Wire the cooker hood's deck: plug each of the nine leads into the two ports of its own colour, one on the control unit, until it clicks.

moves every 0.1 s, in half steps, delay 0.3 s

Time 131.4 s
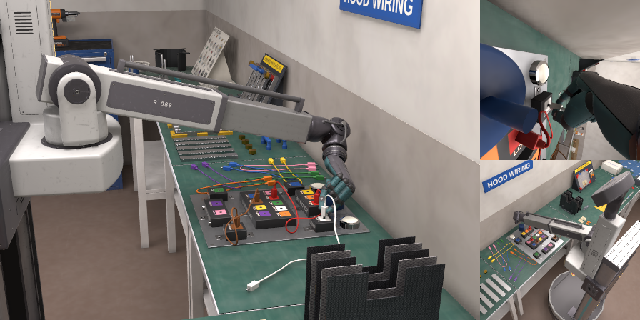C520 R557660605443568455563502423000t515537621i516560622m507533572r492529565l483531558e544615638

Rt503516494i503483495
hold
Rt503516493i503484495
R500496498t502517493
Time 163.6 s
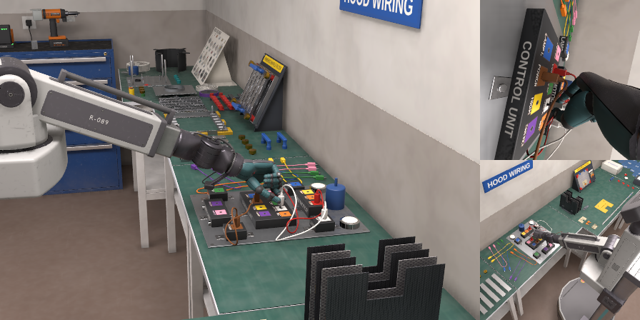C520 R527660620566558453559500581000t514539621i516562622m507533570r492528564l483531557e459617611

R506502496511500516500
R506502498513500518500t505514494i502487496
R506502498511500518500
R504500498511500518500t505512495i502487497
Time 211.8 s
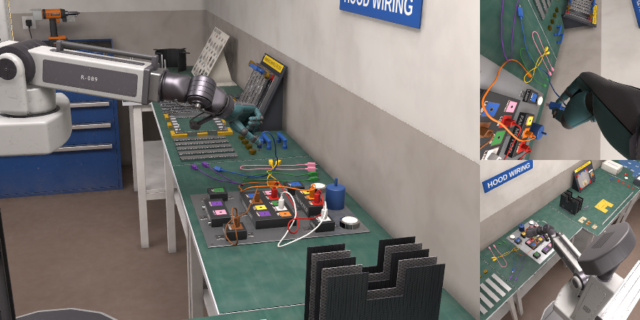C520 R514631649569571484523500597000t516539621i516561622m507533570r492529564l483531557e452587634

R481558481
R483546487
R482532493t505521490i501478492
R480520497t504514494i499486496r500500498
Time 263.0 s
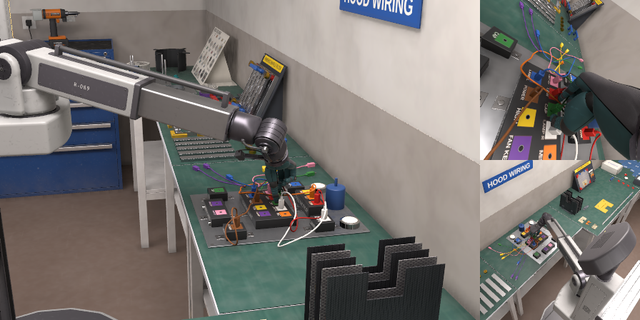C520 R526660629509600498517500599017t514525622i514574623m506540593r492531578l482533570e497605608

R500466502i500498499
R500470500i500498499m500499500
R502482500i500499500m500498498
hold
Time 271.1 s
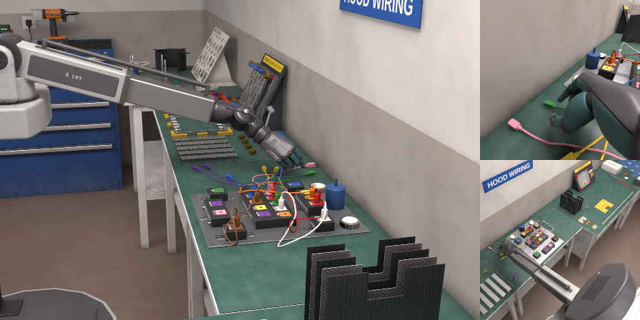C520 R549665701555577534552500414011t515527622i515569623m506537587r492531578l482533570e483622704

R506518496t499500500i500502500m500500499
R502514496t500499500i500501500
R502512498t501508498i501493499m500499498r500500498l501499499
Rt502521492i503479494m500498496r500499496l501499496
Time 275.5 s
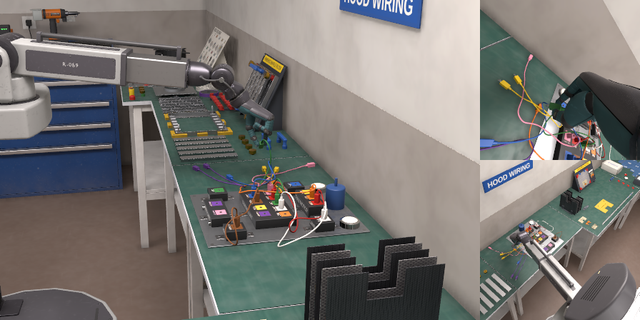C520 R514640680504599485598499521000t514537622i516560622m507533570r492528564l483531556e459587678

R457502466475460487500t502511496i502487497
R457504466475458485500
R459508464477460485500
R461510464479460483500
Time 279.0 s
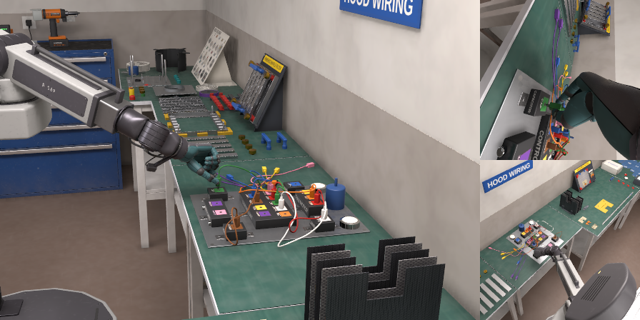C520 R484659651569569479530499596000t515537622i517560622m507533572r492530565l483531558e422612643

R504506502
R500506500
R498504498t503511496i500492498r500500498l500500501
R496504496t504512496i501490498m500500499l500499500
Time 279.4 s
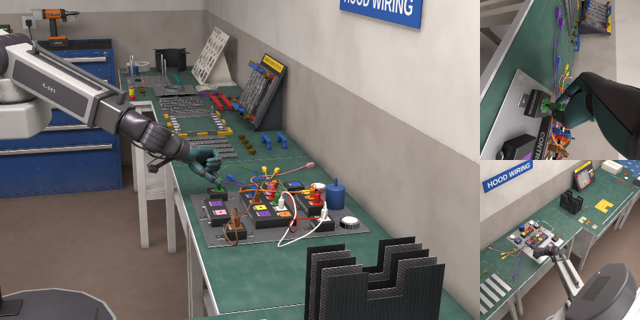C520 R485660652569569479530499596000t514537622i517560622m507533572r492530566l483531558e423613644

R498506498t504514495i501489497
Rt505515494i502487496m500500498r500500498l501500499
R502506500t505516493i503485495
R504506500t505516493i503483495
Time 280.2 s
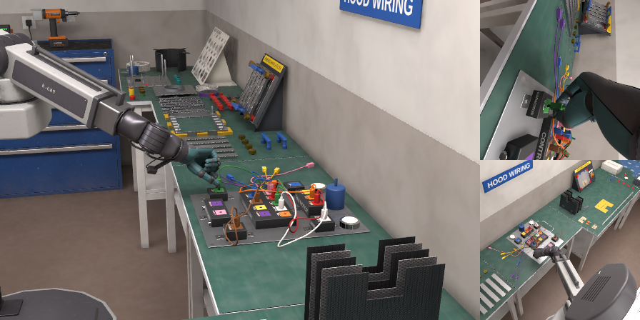C520 R484660652569569479530499596000t514539621i517561622m507533570r492529564l483531557e422613644

R506502498503500514500t505514494i502484495
R508500496507500528500
R510500496509500536500t505513495i502485496
R506500498509500538500
R504500496509500538500t505512495i502486496
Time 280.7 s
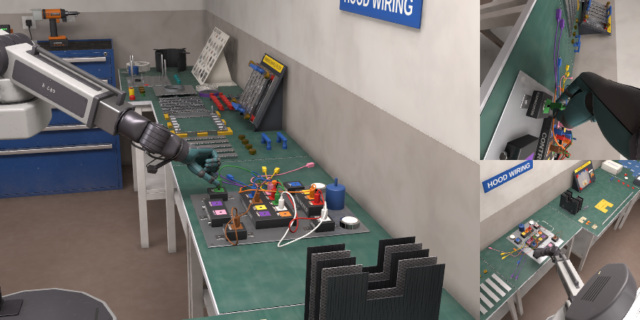C520 R485660651565574480530500596000t514539621i516561622m507533570r492529564l483531557e426611643

R504502496509500538500t505513495
R506502496507500538500t502514495i502486496
R508502498507500538500
R510502500509500538500
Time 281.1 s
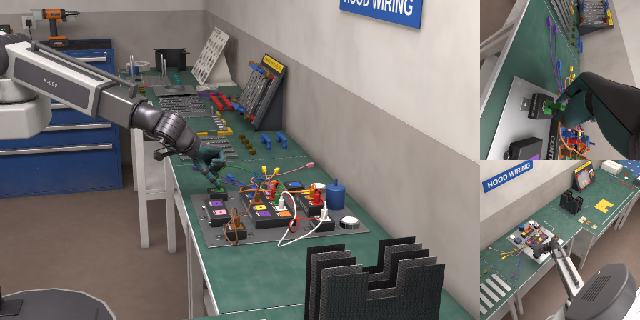C520 R485660651543589486529501596000t515538621i516561622m507533570r492529564l483531557e437606639

R508502498509500538500
R506502498509500534500
R504502500507500528500
R502504500502500512500
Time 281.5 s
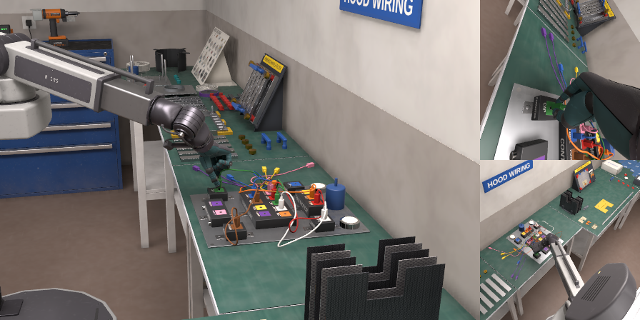C520 R485660651521597491529503596000t514539621i516561622m507533570r492529564l483531557e447603637

R500504500498500496500
hold
R498504500500500498500
hold
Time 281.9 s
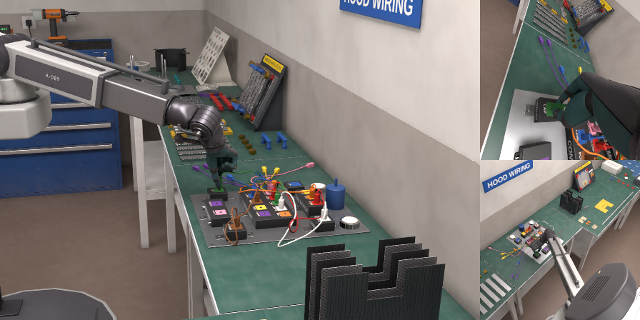C520 R486660651505600495528504596000t513539621i516561622m507533570r492529564l483531557e455603635

R500504500500500500500
hold
hold
Rt503510496i502488497
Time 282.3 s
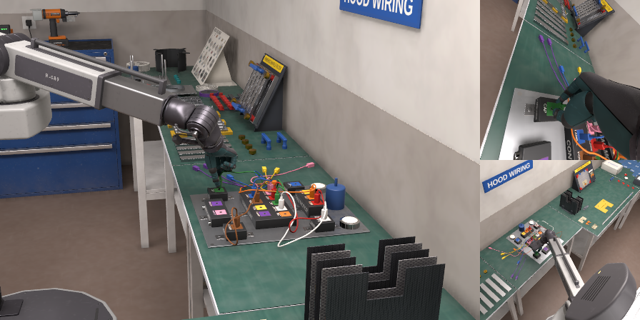C520 R486660651507600494529503596000t513539621i516561622m507533570r492529564l483531557e454603635

R500502500t503509497i502490498
Rt502507498i501491498
Rt502506498i501492498m500500501l501500502
Rm500500502r499500500
Rt502506498i501494499m500500504r499500501l501500503
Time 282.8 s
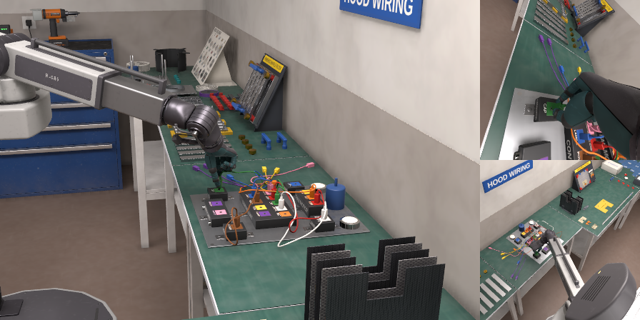C520 R486660651507600494529503596000t513538622i516561622m507533570r492529564l483531557e454603635

Rr499500502l501500504
Rm500501503r500500502
Rm500501503l501500503
Rt503511496i502489497r500500501l501500503
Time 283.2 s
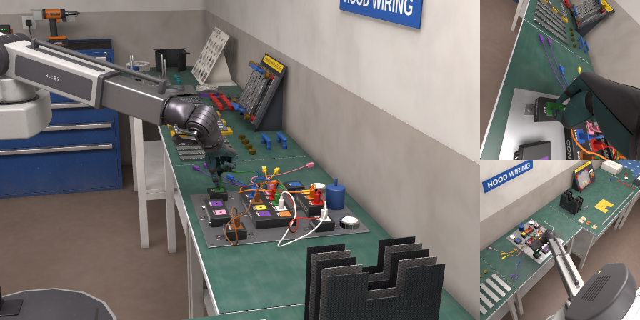C520 R486660651507600494529503596000t513538622i516561622m507533573r492529566l483531558e454603635

R502508502t504519492i503481494m500500501l501501502
R502510502t505524489i504475491m500499498r500500497l501501499
R498512500m500499496l501500498
R498512500r500499496l500500497
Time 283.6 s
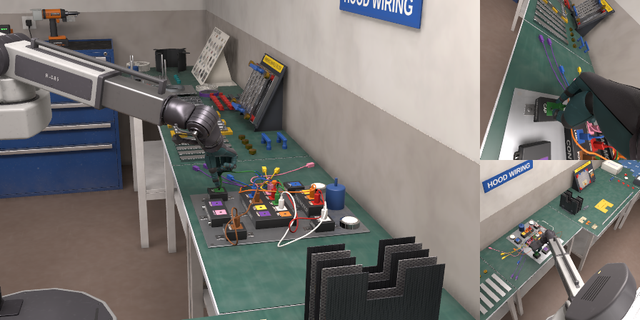C520 R486660651507600494529503596000t513538622i516561622m507533576r492529569l483531561e455603635

R500512498m500500497r499500496
R502512498m500500498
hold
hold
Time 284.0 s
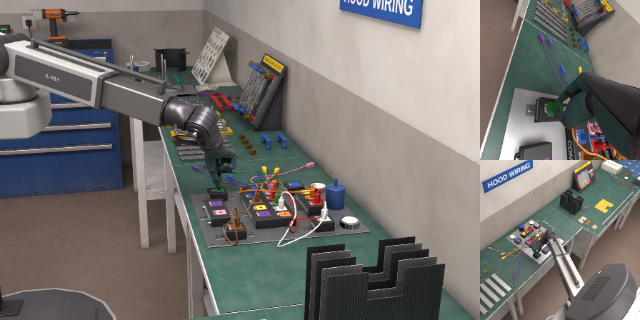C520 R485661651508600494529503596000t512539621i518560622m507533572r492529565l483531558e454604635

Rt510523490m500500499l501500500
Rt512522490
Rt512522490
hold
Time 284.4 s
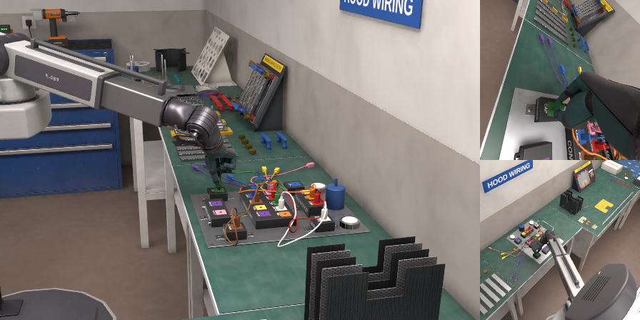C520 R485661651508600494529503596000t512539621i518560622m507533571r492529564l482531557e454604635

hold
Rt510523489
hold
hold
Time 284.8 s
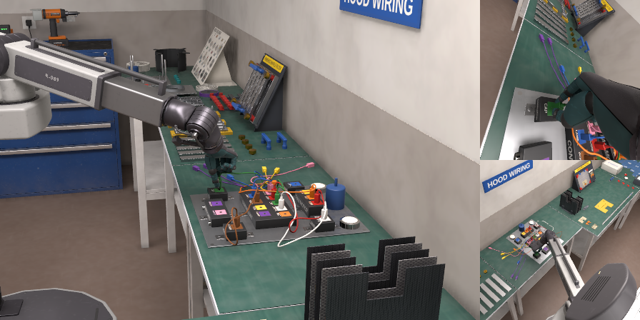C520 R486661651508600494529503596000t515538622i518560622m507533570r492529564l482531557e455604635

hold
R504512500t506523489
R508516500t505523489
R506518502
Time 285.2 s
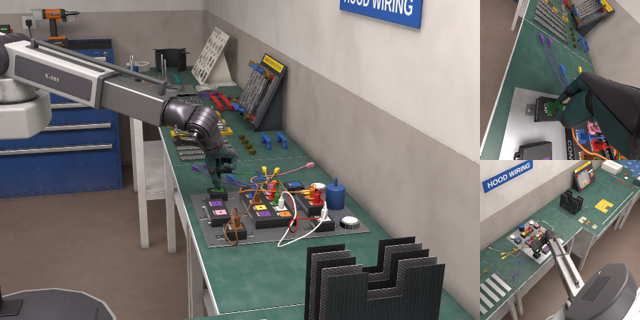C520 R486661651508600494528503596000t516538622i518560622m507533570r492529564l482531557e455604635

R500518502t504523489
R500520500
R502520496
hold
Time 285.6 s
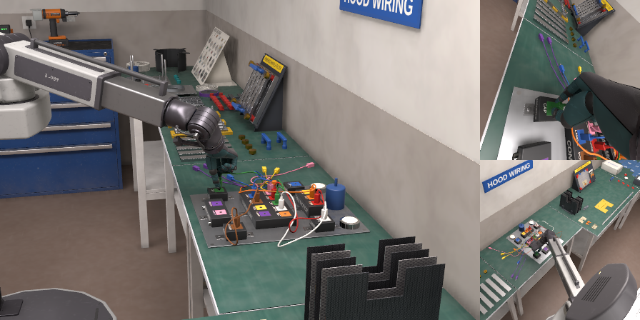C520 R486661651508600494529503596000t516538622i518560622m507533570r492529564l482531557e455604635

R504520498
hold
hold
hold
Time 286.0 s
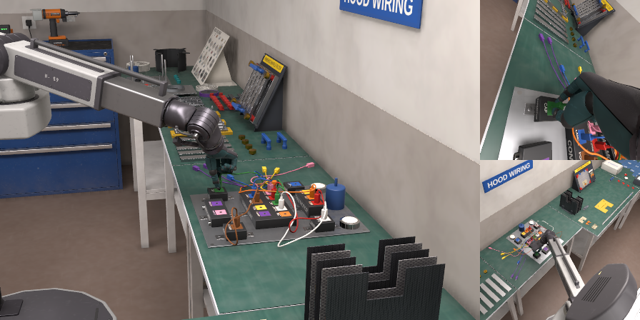C520 R486661651507600494529503596000t515539621i518560622m507533570r492529564l482531557e455605634

R502514500t499493501i497502500m499505520r500502513l500502514
R502508500t499488501i496507501m499506523
R502504500t499484500i496511501m499506520
R500496500t500489500i498510501m499507512r499501503l500501503
R500496500t500497500i499503500l500500501
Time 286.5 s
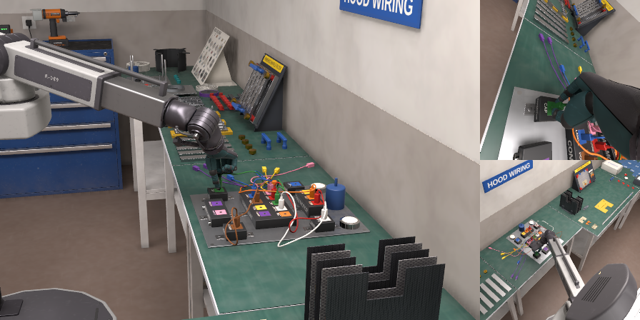C520 R486662651507600494528503596000t515536622i517561622m507534579r492530572l482531564e455605635

R502498500i500499500m499505506
R502494502
R502486502t500501500m500503504
R502476502m500501502
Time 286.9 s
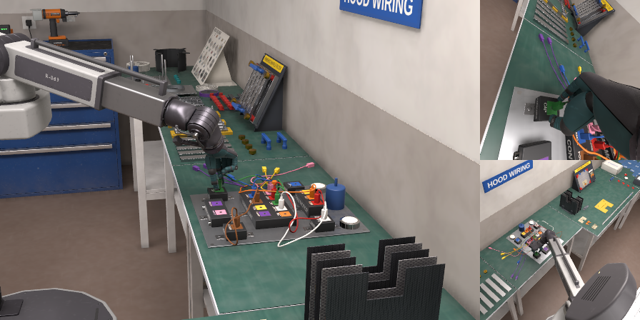C520 R486661650507600494529503596015t515525622i515570623m506539593r491532578l481532570e455604634

R502466502
R502466500m501498498
R502472500m501496496
R502482500m501496495
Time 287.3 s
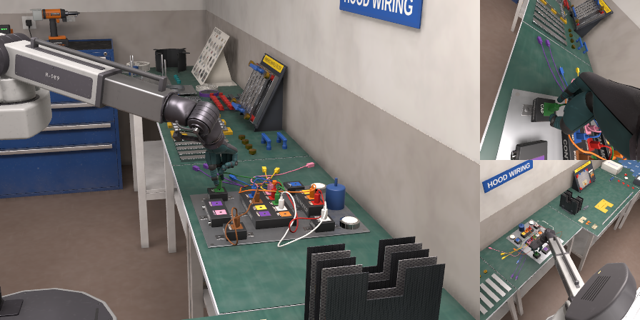C520 R486655651507600494528504596015t515525622i515569623m505541596r491532578l481532570e455599635

Rm500497494
Rm500499495
R500502500
hold
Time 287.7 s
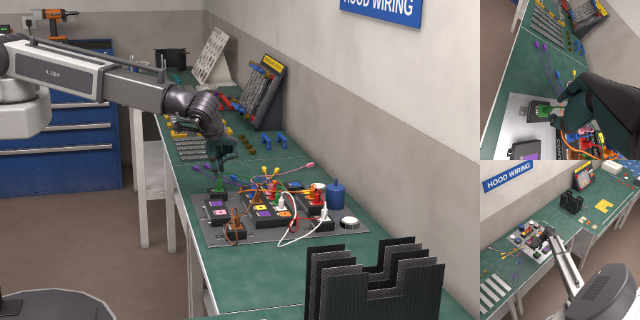C520 R486651651507600494528504596013t515525622i515569623m506537591r491532578l481532570e455596635

hold
R502486502504516502500
R502472504508532504500
R502474506510544504500
R502482506512552504500
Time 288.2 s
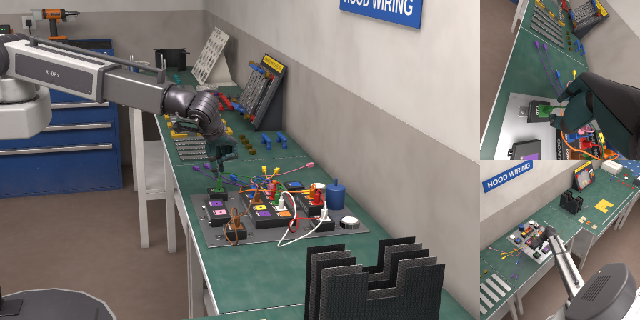C520 R486650651507600495533503594013t515525622i515569623m506536587r491532578l481532570e454595635

R502488506514554501500
R502490506514554499500
R502492506514554499500
R502492508514554497500
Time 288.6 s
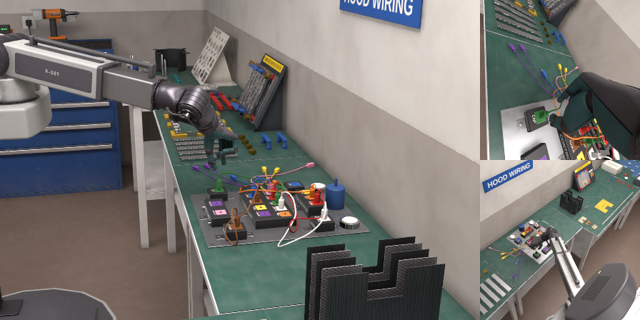C520 R486646652503600502564496577013t515525622i515569623m506536587r491532578l481532570e446593637

R500494508514554495500
R498494508514556495500
R500496508514556493500
R500496508512554492500
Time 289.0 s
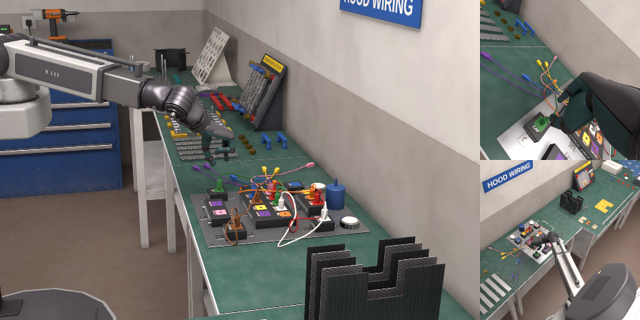C520 R487644654506599510587490549013t515525622i515569623m506536587r491532578l481532570e439593640

R500498508510554492500
R498502508510554490500
R498510506508548490500
R500516506506538492500
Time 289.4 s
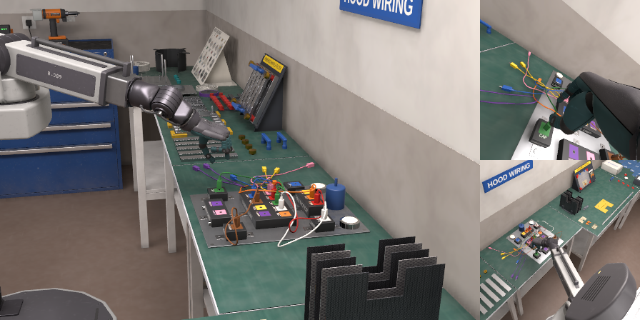C520 R487643656516598515598482509013t515525622i515569623m506536587r491532578l481532570e429594648

R502512504504522496500
R502504502500508498500
hold
hold
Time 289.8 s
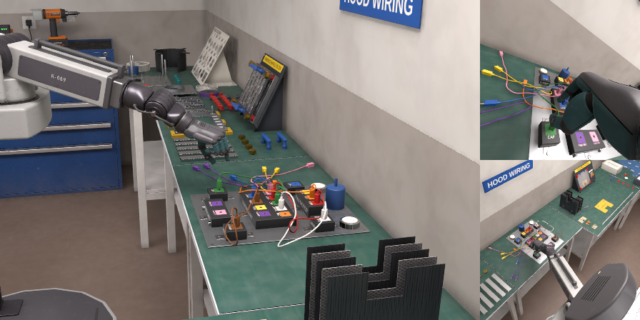C520 R487645657527595514594476476013t515525622i515569623m506536587r491532578l481532570e423598658

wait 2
Rt504502500i500504500m500500501
Rt528515498i501524498m499507514r500501506l501501502
Rt547534487i504549488m497547536r497524531l497507514
Rt546551471i509559475m496586526r491571537l487536531
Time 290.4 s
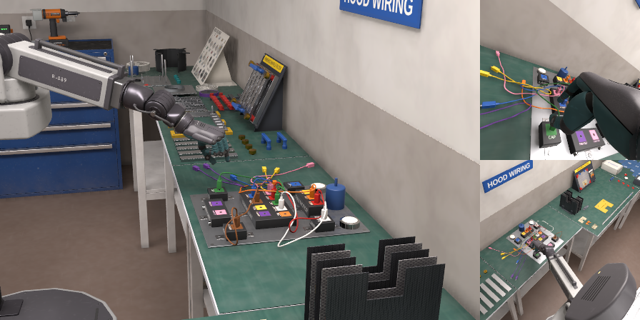C520 R487645657528595513594476475013t515526622i515570623m506536587r491532578l481532570e422598660

Rt520558459i509546471m499595498r492596513l479572519
Rt493549462i508523480m501563481r495582484l482577494
Rt490526478i504508491r499540481l487551481
Rt495509492i502498502m501506495l496520485
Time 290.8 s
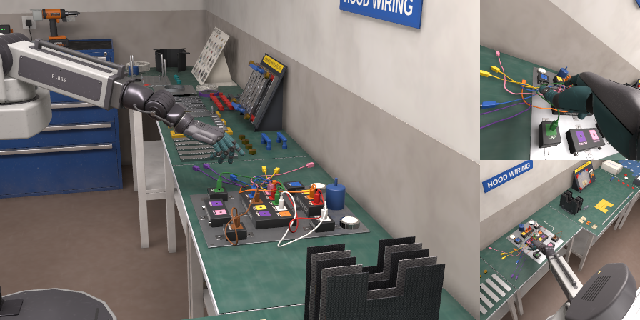C520 R487645657528595513594476475034t571575596i522632602m503617620r484596618l471568602e422598660

Rt502493507i499468521m501482512r501493506l499503497
Rt497483517i496419515m501430517r503454520l502482513
Rt485473523i493403481m501398486r506409502l511442518
Rt475472520i494430460m501413457r508405466l520420492
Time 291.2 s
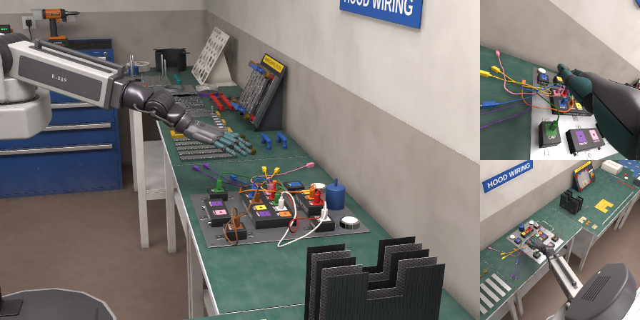C520 R487645657528595513594476475020t562600576i526631602m504639608r483634600l458618583e422598660

Rt479482511i497471465m501455453r512441456l519434471
Ri499494489r505480469l514468468
Rt496497500i500498494m500497491r499495488l506492484
Rt498497501r499499495l503498492
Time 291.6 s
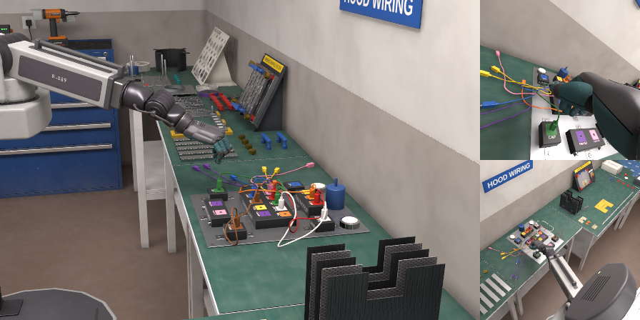C520 R487645657528595513594476475000t543572601i519535583m505535590r492536594l470546594e422598660

R504514500t499498500r500499497l500499495
R508540502t499498500r500499497l501500496
R508560502r500499497l501500497
R506570500t499500499r500500497
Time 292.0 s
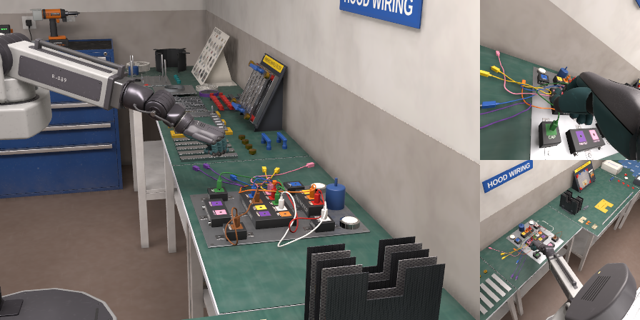C520 R487645657528595513594476475000t535567603i519532574m506529574r492527573l481529568e422598660

R502564500
R502550500t499500499
R500536500
R500526498t499500501
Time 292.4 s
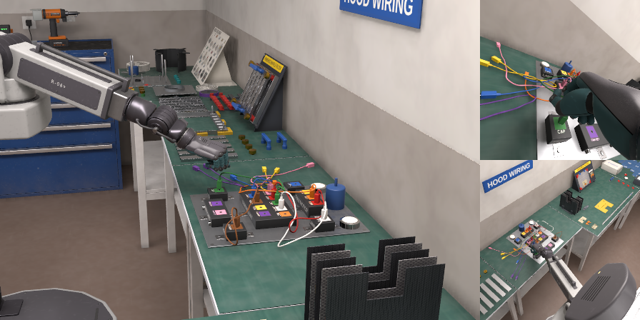C520 R488658657528595513594476475000t536565602i519532574m506529574r492526569l481529564e424607660

R500520498
R500520500
R500524500
R502526500m500501504
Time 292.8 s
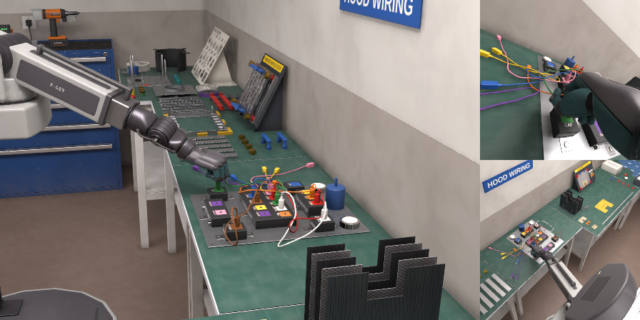C520 R488664657528595512594475475000t536566602i519532574m506529571r492526569l481529564e424614659

R504528502m499501505
R504528504
R504528504m498501506r500499505
Rr500499506
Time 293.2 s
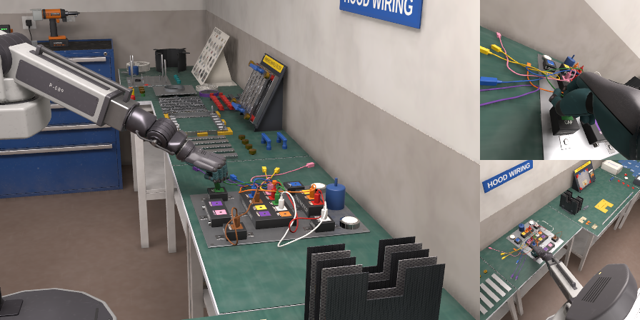C520 R487666656528595511594475475000t536565602i519532574m507529569r492527564l481529564e424615659

Rm498501508r500499507
Rr500499508
Rm498501509
Rm498501510r500500509
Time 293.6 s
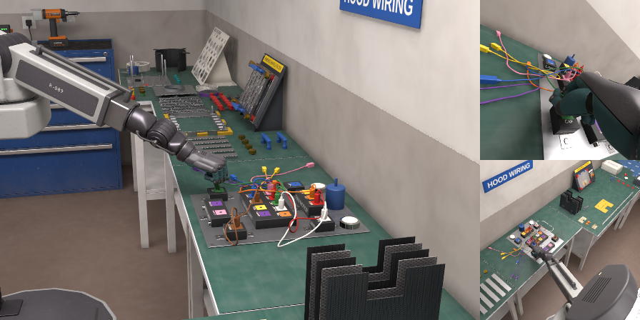C520 R487666656528596510594475476000t536565602i519532574m507529568r491527564l481529564e425615660

Rm498502511r501500509
Rm498502512r501500510
R504528508m498502513r501500510
R506530508m498502513
R508530504m498503514
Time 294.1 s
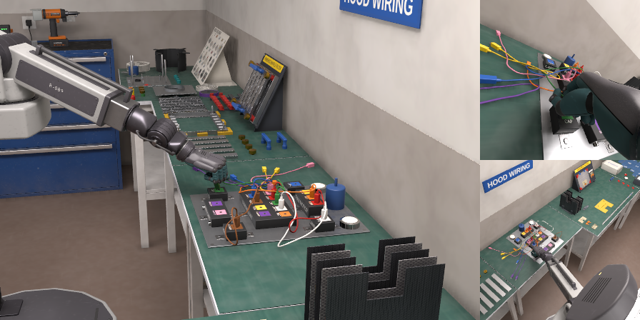C520 R487666656528596510594475475000t536565602i519532575m506529570r491526565l480529564e425615660

R504502498500500500500m498503515r500500510
Rr501500511
Rm499503510
Rm499503509
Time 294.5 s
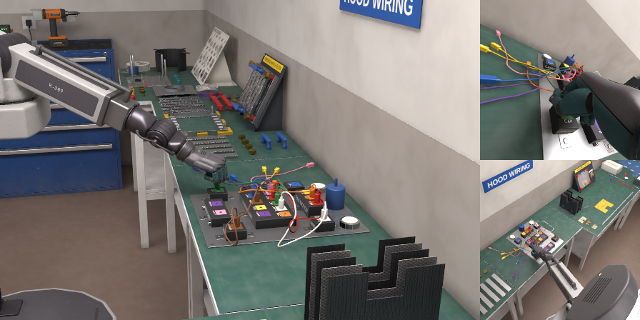C520 R487665656527596509594476476000t536565602i519532575m506529572r492526567l480529564e425615660

R502512504m499501506
hold
R504516508508500500500m500500503r500499503
R506518512512500500500m500500502r499499502
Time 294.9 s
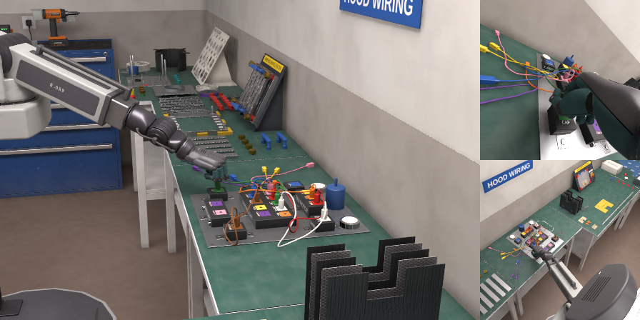C520 R487664656528596509594475476000t536565602i519532575m504531583r492526574l482529564e424614660

R506506510510498500500m500500501r499499501
R504486506r500500501
R504462504m500501500
R502442502m500500498r500500497
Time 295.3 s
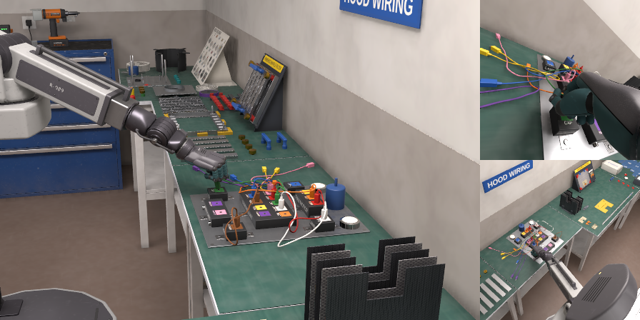C520 R487664657528595512594476475000t536565602i519532575m504530582r491525572l482529564e424614660

R500440500m501498493r500500496
R500446500m501498492r500501496
R502466500r500500498
Rr500500498
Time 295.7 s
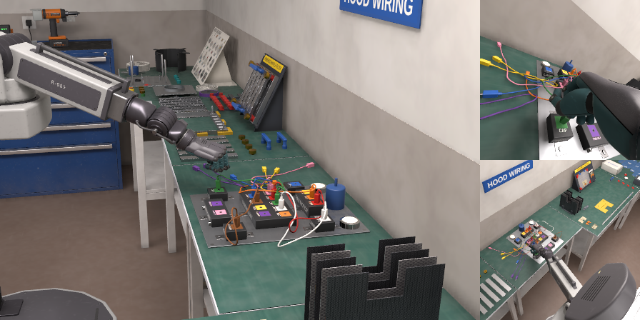C520 R487654658528595514594476475000t536565602i519532575m504530581r491525572l482529564e423606660

Rt499500499
Ri500500499
Rt499499499i500501500
hold
hold
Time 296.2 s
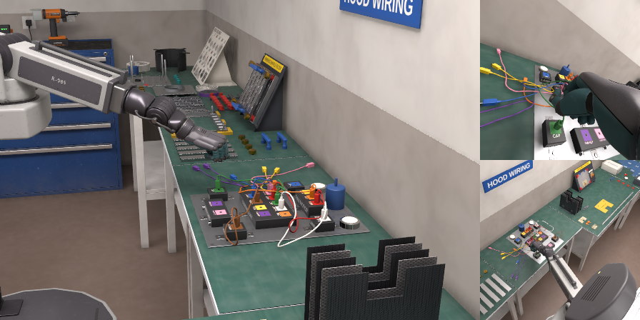C520 R488650658528595514594476475000t536565600i518532575m505528575r492526570l481529564e423602660

hold
hold
R502502502
Ri500499500
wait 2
Rt499499501i501500502
Rt499490508i502505520m501501501
Rt496469518i503525541m501501502r500501501l501500502
Rt486444521i500554544m501505508l501501503
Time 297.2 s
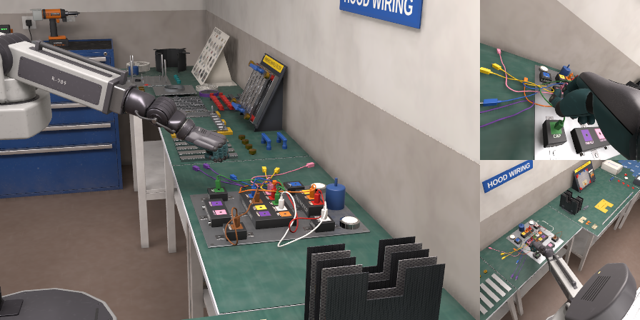C520 R488650658528595514594476475000t536565601i518532575m505528575r492526570l481529564e423602660

Rt486441513i496565524m501504508r500503505l501503505
Rt485454503i495548503m500506509l500503505
Rt490476498i496523495
Rr500501501
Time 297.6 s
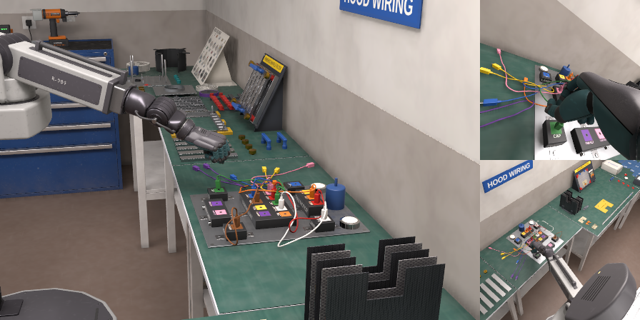C520 R488650658528595514594476475000t531535619i521555616m506530578r492527571l482529565e423602660

Rr500501501l501501502
R502492500500502502500r500501501
R502472498500508500500r499501501
R502468498500514500500r499501501
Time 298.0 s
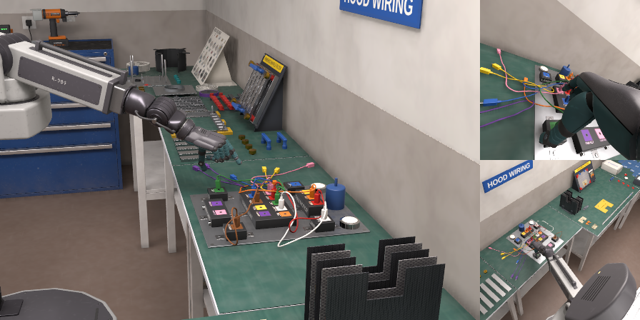C520 R488650658528595514594476475064t516491622i515603619m506536586r492529576l481532569e423602660

R504488500500518500500
R504508500500516500500
R504508500500510500500
hold
